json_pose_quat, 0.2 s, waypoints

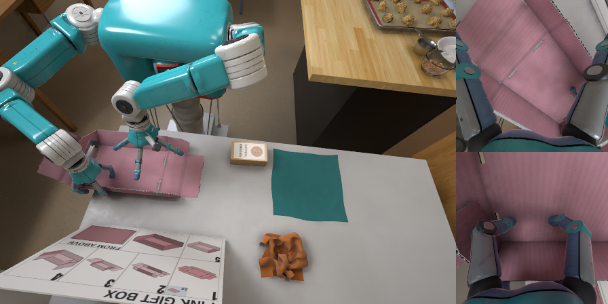R 531 -155 778, 8 1 -100, 67 74 7, 70, tips 0 -41 123, 42 0 123, 0 42 123, -42 0 123. L 436 8 847, 25 3 -97, 97 4 25, 126, tips 0 105 99, 104 0 100, 0 -104 100, -104 0 100. Base. Camera 726 267 1488, -47 -1 -88, -13 99 5
{"right": {"position": [0.531, -0.155, 0.778], "rotation": [0.037, 0.359, 0.932, 0.021], "gripper": 0.070, "thumb": [0.000, -0.041, 0.123], "index": [0.042, 0.000, 0.123], "middle": [0.000, 0.042, 0.123], "ring": [-0.042, 0.000, 0.123]}, "left": {"position": [0.436, 0.008, 0.847], "rotation": [0.078, 0.686, 0.716, 0.097], "gripper": 0.126, "thumb": [0.000, 0.105, 0.099], "index": [0.104, 0.000, 0.100], "middle": [0.000, -0.104, 0.100], "ring": [-0.104, 0.000, 0.100]}, "base": [0.000, 0.000, 0.000]}

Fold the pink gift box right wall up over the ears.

{"right": {"position": [0.532, -0.155, 0.764], "rotation": [0.047, 0.360, 0.932, 0.022], "gripper": 0.069, "thumb": [0.000, -0.040, 0.123], "index": [0.052, 0.000, 0.125]}, "left": {"position": [0.426, 0.007, 0.851], "rotation": [0.104, 0.682, 0.713, 0.123], "index": [0.105, 0.000, 0.099], "middle": [0.000, -0.105, 0.098], "ring": [-0.105, 0.000, 0.099]}}
